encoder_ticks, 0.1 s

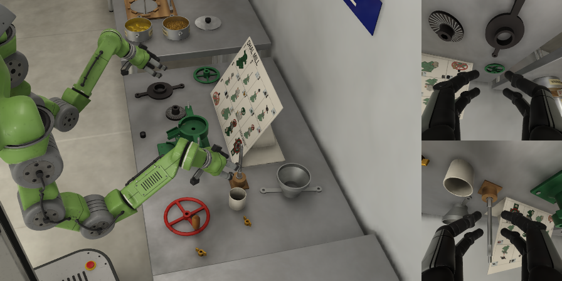R joints 1 -7 38 90 39 -92 -77, 628 -159 131, 68 18 -71, -26 97 0, 34, tips 18 -25 147, 18 24 147, -18 24 147, -18 -24 147. L joints 27 7 25 94 46 -99 -77, 625 396 156, 70 6 -71, -9 100 0, 44, tips 18 30 147, 18 -30 146, -18 -30 146, -18 30 146. Torso joints 694. Base. Camera 86 -1045 1290, 33 62 -71, 89 -47 1
2061,1963,2479,3073,2492,1000,1174,34,18,-25,147,18,24,147,-18,24,147,-18,-24,147,2350,2127,2327,3116,2566,920,1170,44,18,30,147,18,-30,146,-18,-30,146,-18,30,146,694,0,0,2048

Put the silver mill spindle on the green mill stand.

2061,1966,2489,3077,2499,980,1185,34,18,-25,147,18,25,147,-18,25,147,-18,-25,147,2350,2131,2332,3123,2575,899,1184,44,18,30,147,18,-30,146,-18,-30,146,-18,29,147,677,0,0,2048
